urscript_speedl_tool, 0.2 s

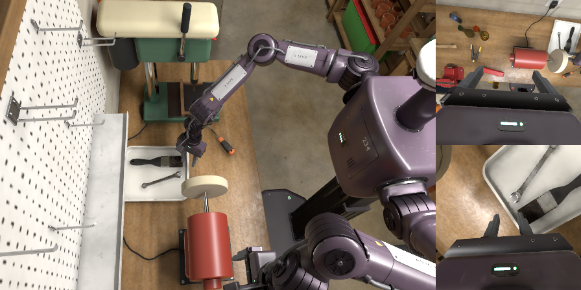R 4 1171 531, -8 95 -30, -89 7 45, 39. L 125 695 31, -26 97 -2, -9 0 100, 110. Camera 2122, 9 88 46, 99 -11 0

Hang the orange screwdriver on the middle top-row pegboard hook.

speedl(in_tool([-0.095, -0.070, -0.031, 0.34, 0.05, -0.67]), a=5) # right
rq_move(166) # right
speedl(in_tool([0.000, 0.000, 0.000, 0.00, 0.00, 0.00]), a=5) # left
rq_move(0) # left
